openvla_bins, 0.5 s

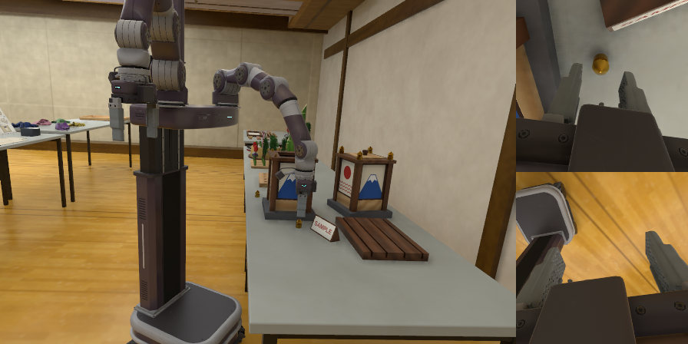R -296 -92 770, -5 97 22, -45 17 -88, 94. L 156 141 1146, -5 98 21, -11 21 -97, 44. Base. Camera 443, 5 -97 -22

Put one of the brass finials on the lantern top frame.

128 128 128 128 128 128 255 126 147 133 128 130 129 119 128 128 128
